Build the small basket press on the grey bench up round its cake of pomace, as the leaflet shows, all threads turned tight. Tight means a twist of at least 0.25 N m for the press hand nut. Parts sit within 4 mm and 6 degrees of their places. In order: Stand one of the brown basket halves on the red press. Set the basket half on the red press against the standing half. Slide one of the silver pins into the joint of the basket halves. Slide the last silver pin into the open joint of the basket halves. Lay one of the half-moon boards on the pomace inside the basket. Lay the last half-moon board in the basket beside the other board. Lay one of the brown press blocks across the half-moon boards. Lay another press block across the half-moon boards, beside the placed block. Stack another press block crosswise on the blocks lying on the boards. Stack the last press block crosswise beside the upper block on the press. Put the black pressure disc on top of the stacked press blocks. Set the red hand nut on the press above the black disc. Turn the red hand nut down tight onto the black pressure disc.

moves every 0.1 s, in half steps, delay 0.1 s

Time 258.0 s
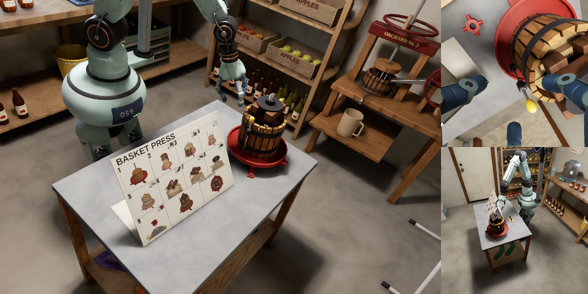C540 R531646497531595492593468481068t500458646i536521647m463521647e451527515

R464618507505498522500
R470618509509500530500
R476614509509500532500
R478606509507500530500
R482590506507500524500
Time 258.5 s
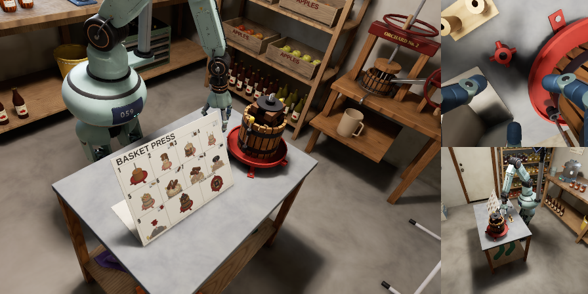C540 R521679499512599497597488481068t500458646i536521647m463521647e471542510

R488572504504500514500
R492556502
R494538502
R498516502500500500500
hold
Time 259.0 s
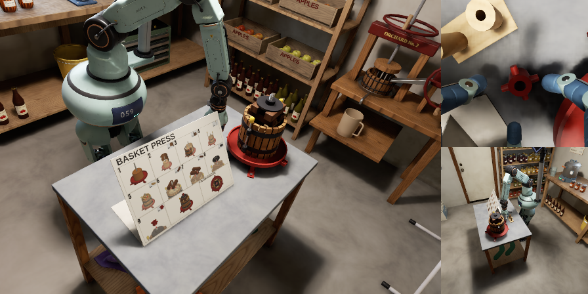C540 R518697500500600500598500481068t500458646i536521647m463521647e483556507

hold
hold
R502518500500494500500
R504536500500488500500
R504540500500490500500
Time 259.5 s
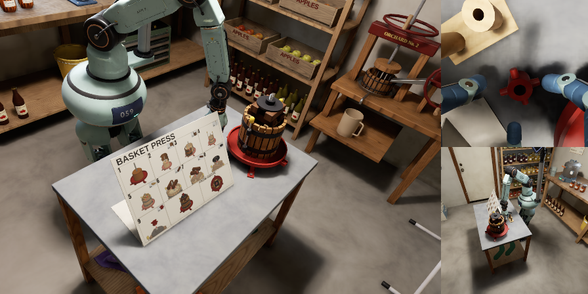C540 R518701500500600500599500484068t500458646i536521647m463521647e484557507

R504534500
R500532500500498500500
R500528500
R502516500
R500504500
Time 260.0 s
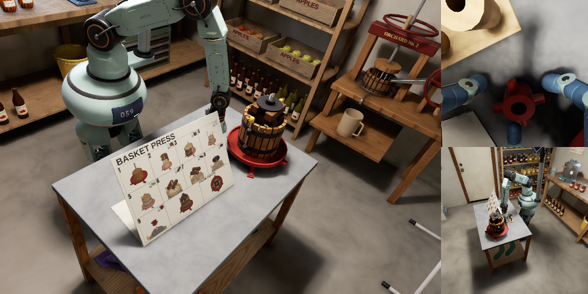C540 R519709500500600500599500487068t500458646i536521647m463521647e489565505

hold
hold
Rt500505500i495497500m505497499
hold
Rt500505500m505498500
Rt500505500i495497500m504498500
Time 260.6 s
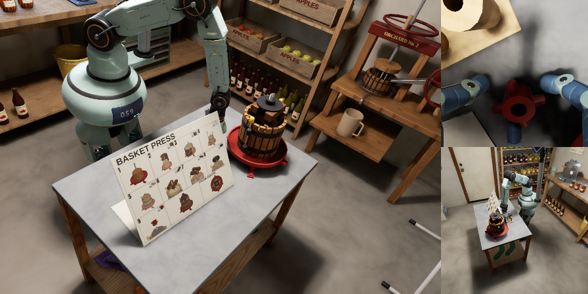C540 R518709500500600500599500487061t500462646i533519647m466519646e489566505

Rt500505500i495497500m504498500
Rt500505500i495497500m504497500
Rt500505500i495497500m504498500
Rt500505500i495497500m504498500
Rt500505500i495497500m504498500
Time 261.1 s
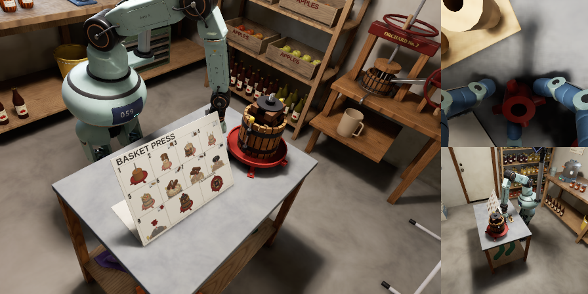C540 R518709500500600500599500487047t500469646i527515647m472516647e489565505

Rt500505500i495497500m504498500
Rt500505500i494497499m504498500
Rt500505500i494497499m505497500
Rt500505500i494497499m505497500
Rt500505500i499500500m505497500
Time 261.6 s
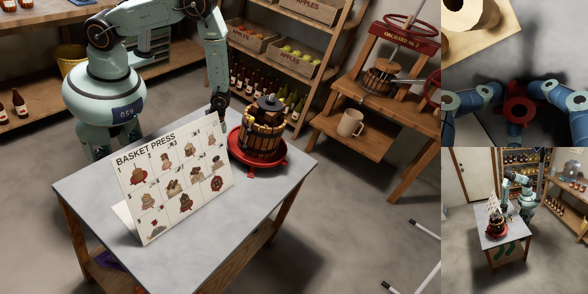C540 R518709500500600500599500487034t500477646i521512647m476513647e489566505

Rt500505500m501500499
Rt500505500
Rt500505500
Rt500505498i490495496m511494496
Rt500510494i482490491m520489491
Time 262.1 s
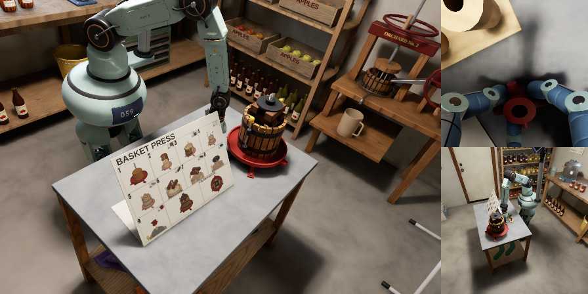C540 R518709500500600500599500487029t500483647i521512647m476513647e489566505

Rt500514491i476486486m526485487
Rm524487488
Ri477489488
Ri477490488
Ri477491488
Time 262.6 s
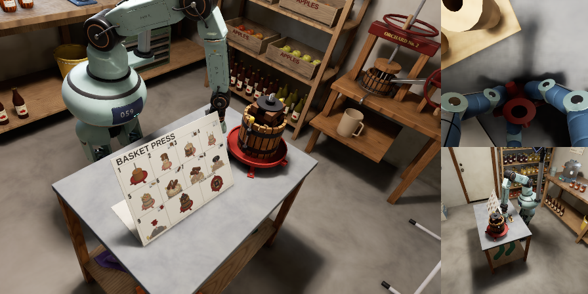C540 R518709500500600500599500487025t500484645i520509646m479512646e489566505

hold
R500496500
R500474500
R500448498
R500432498
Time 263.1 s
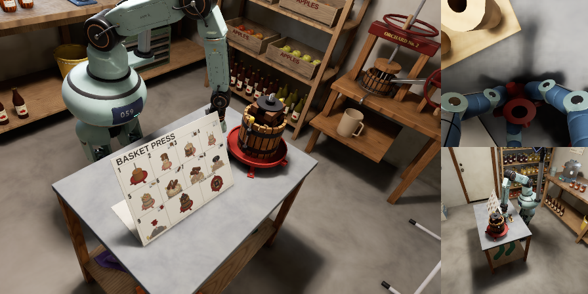C540 R518707500500600500599500487025t500485645i520510646m479512647e488564506

R500420498
R504404496
R504392494
R504384492
R506380490i476491488m523486487
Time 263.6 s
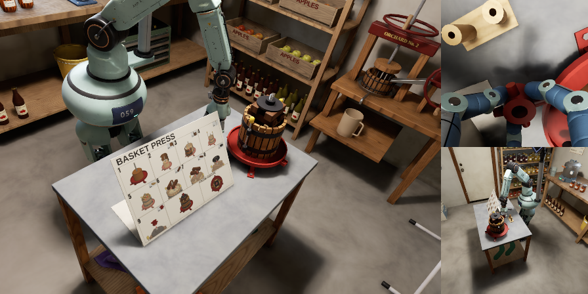C540 R519683499500600500599500488025t500485645i520510646m479512647e476546508

R514382490
R524382491500502500500
R536388497500512500500
R550394503500522502500i477491488m524488487
R566402506500538502500
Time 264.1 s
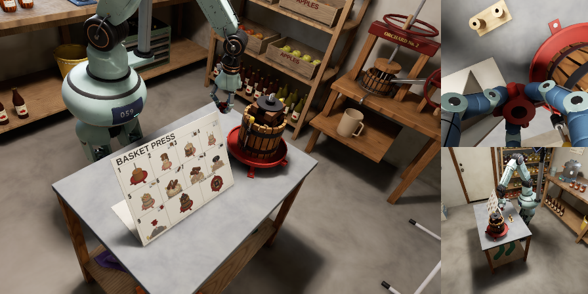C540 R524651497501600500599499484025t500485645i519510646m478511647e460532512

R578414508500552500500
R592430512498558500500
R598448515498556500500
R594468516500552500500
R584482514500544498500
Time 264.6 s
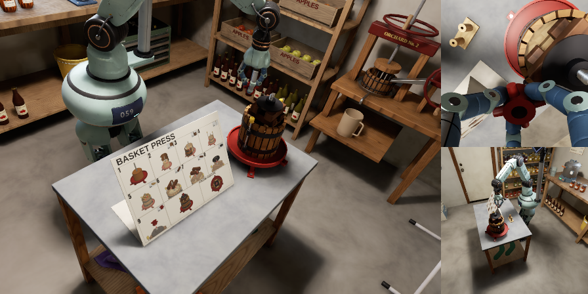C540 R546629500499600500581500441025t500485645i519510646m478511647e466536515

R570492510500530498500
R558498508500520498500
R540508507500510498500
R526514505500504498500
R512510504
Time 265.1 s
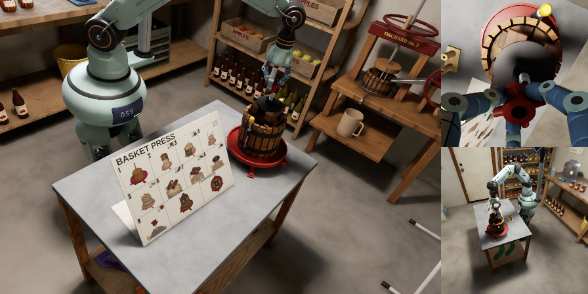C540 R564627503500600500563501422025t500485645i519510646m478511647e480549515

hold
hold
hold
R502502500496500498500
R502506502494500498500t500513493m525489487
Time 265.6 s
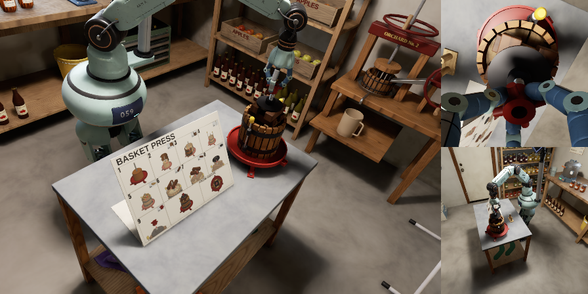C540 R565629503500600500562500422025t500485645i519510646m478511647e481550515

R502510502494500498500
R502512502496500498500
R500514500
R500514500498500500500
R500514500
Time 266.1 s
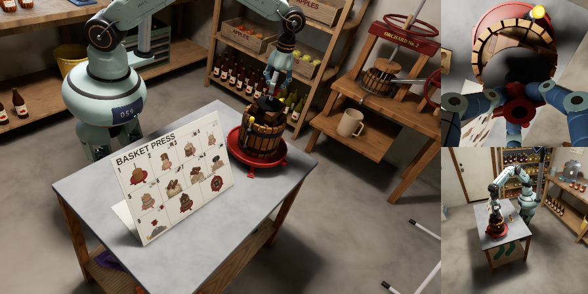C540 R566632503502600496562496422025t500485645i519510646m478512647e481550516

R500510502500504500500
R502506500500520500500
R504500500500540500500
R506500500500564500500t499513494i476493488
R506500500500584500500
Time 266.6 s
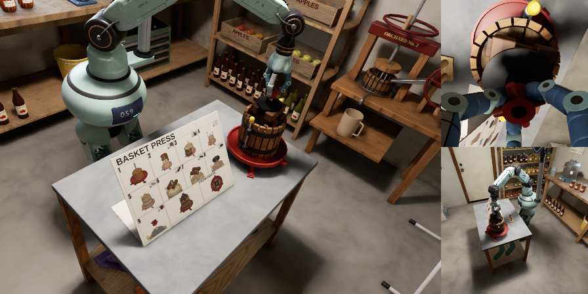C540 R566634503501600496549496413025t500484645i519509646m478512647e482551517

R508500498500600498500
R508500496498610498500
R508500494498616500500
R508500494500616500500
R506500492500616498500
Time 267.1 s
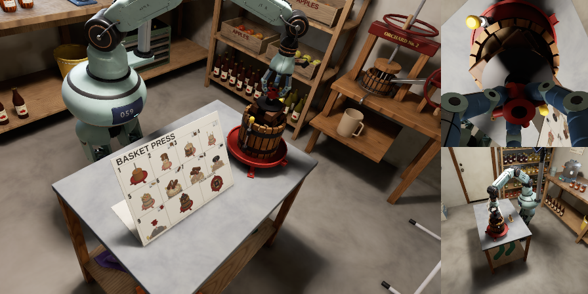C540 R567634503497600497459496409025t500484645i519510646m478511647e485555516

R504500490500614498500
R502500490500596500500
R502500492500574500500
R500500494498544500500
hold
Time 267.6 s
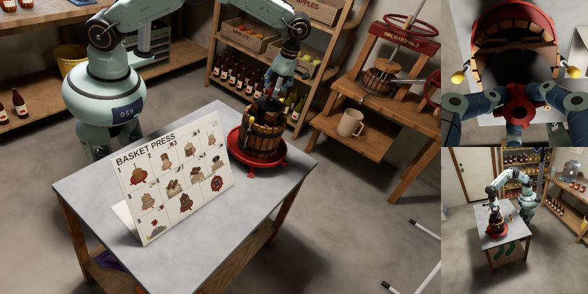C540 R568634502497600501402498479025t500485645i519511646m478512647e486557514

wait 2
Rt500506497i488496495m514494494
Rt500501500i499500500m501500500
Rt500498500i502501500m498501500
Rt500496500i504502500m497502500
R500502498t500486500i509505499m493505499
Rt500473501i519511500m482513499
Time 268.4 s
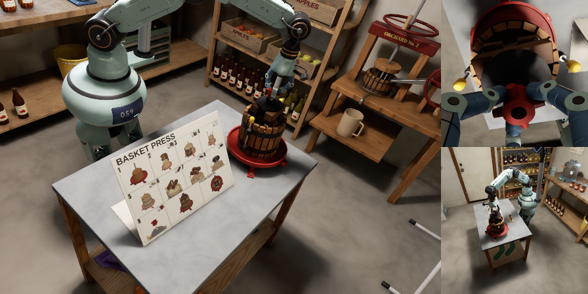C540 R568634501497600501401497485030t500483645i520512646m474513647e486556514

Rt500470501i522513500m474517498
Rm484510499
Ri509505500m495503500
hold
Rm503498501
